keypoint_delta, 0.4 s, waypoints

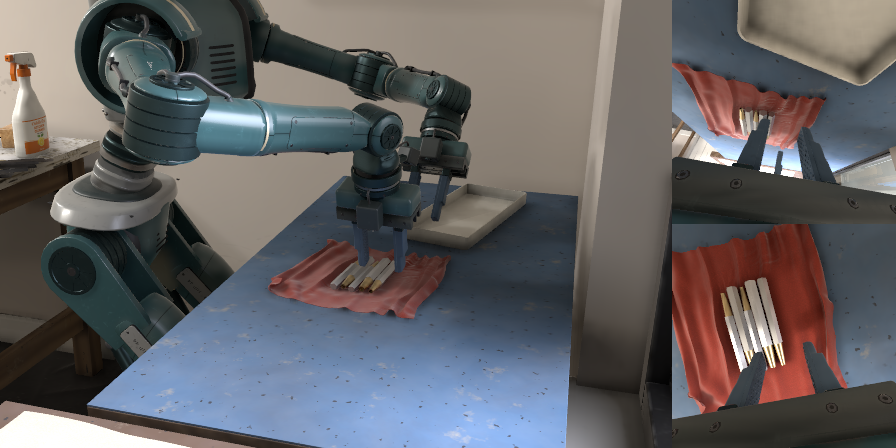R 71 423 1099, 9 97 23, 92 1 -39, 45. L 146 399 1257, -23 81 -54, 92 1 -38, 34. Base. Camera 475, 0 32 95, 100 -1 0

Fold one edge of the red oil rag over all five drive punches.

R516519390542465568525464575 L530527446502499500502499500 B500500500
